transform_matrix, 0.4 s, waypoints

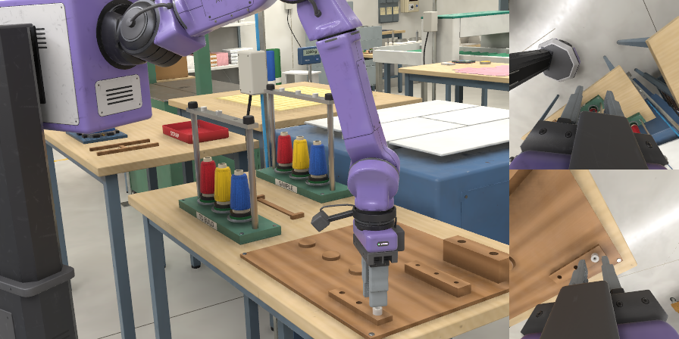R 146 -624 45, 0 1 -100, -74 -67 0, 29. L 360 330 361, 0 0 -100, 97 26 0, 41. Base. Camera -784 -1088 534, 77 58 -25, 59 -81 -6
right matrix: 0.670 -0.743 -0.002 0.146 -0.743 -0.670 0.007 -0.624 -0.006 -0.003 -1.000 0.045; gripper: 0.029
left matrix: -0.256 0.967 0.001 0.360 0.967 0.256 -0.003 0.330 -0.003 0.000 -1.000 0.361; gripper: 0.041
base: 0.000 0.000 0.000

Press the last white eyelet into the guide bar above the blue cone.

right matrix: 0.669 -0.743 -0.002 0.147 -0.743 -0.669 0.006 -0.629 -0.006 -0.003 -1.000 0.026
left matrix: -0.256 0.967 0.001 0.360 0.967 0.256 -0.004 0.330 -0.004 0.000 -1.000 0.361
